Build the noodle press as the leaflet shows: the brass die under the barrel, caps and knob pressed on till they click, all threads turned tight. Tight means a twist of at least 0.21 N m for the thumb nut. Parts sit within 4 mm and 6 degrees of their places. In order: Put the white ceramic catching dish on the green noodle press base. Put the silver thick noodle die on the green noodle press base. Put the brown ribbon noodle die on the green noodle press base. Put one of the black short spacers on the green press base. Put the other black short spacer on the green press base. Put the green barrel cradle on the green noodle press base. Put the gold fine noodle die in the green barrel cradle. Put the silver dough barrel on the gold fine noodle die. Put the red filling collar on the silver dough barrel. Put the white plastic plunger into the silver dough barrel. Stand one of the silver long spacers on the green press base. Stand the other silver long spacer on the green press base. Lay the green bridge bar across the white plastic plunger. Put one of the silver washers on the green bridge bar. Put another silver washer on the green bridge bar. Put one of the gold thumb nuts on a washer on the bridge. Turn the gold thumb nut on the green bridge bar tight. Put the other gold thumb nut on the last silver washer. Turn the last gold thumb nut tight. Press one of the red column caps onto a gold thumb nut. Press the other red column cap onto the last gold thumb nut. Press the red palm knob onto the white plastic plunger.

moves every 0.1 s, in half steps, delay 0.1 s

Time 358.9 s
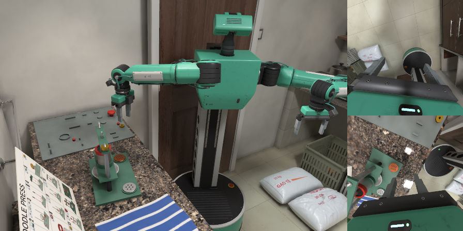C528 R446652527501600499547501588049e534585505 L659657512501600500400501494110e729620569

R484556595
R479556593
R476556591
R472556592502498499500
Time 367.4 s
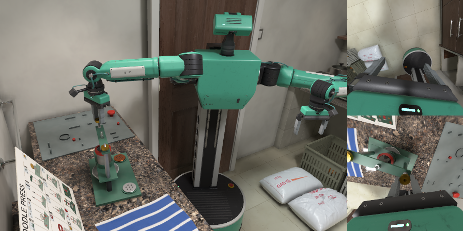C528 R425638496500600499422500563029e517577505 L659656512501600500400501494110e729620569

R499508503
R499508503
R501508502
R501508502
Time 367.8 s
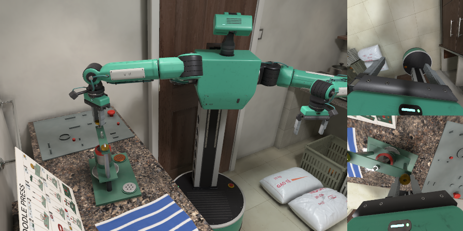C528 R425641496500600499422501563029e516578505 L659657512501600500400501494110e729620569

R499508503
R499508503
R499508503
R499508503
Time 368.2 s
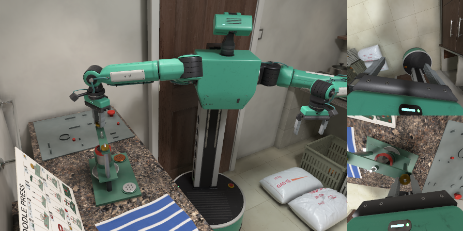C528 R425643496500600499422500563029e516579504 L659657512501600500400501494110e729620569

hold
R499498503
hold
hold
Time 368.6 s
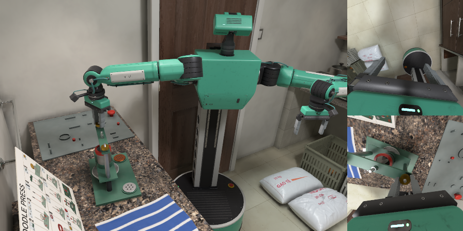C528 R425643496500600499422500563029e516580504 L659657512501600500400501494110e729620569

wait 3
R500498500500542500500
R500498500500584500500
R500498500499598498500
R499498503499598498500
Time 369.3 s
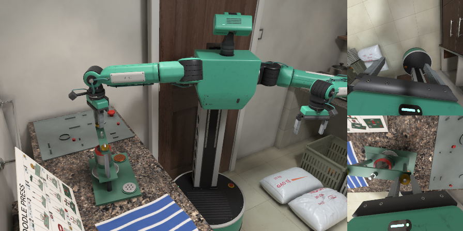C528 R425643496500600499445500584029e517583503 L659656512501600500400501494110e729620569

R499498503498598501500
R499498503498600501500
R499498503500600500500
R497498505500600500500e500522494
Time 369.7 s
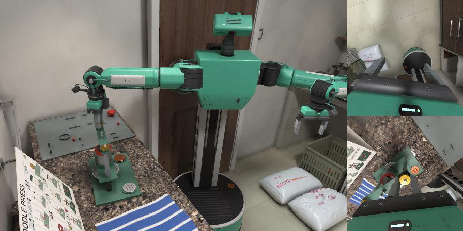C528 R425643495500600499517501598029e517589501 L659657512501600500400501494110e729620569

R497498505498602501500
R498498507500600500500
R500498506500600500500
R500498506500600500500
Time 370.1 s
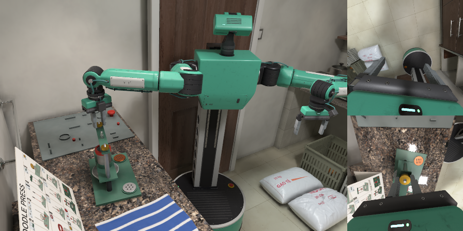C528 R425643495500600499580500559029e517593500 L659657512501600500400501494110e729620569

R500498506499600498500
R500498508500600500500
R500498508500602500500
R502498508499602498500e501514497
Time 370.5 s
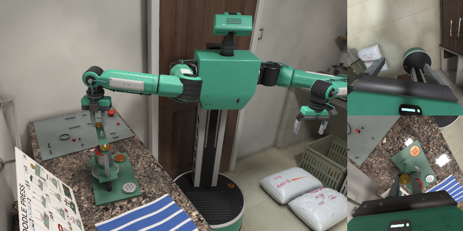C528 R424643495500600499599500488029e517598498 L659657512501600500400501494110e729620569

R502498508499600498500e499512498
R502498508499596498500e499512498
R504498507499572498500e499512498
R504498507499546498500
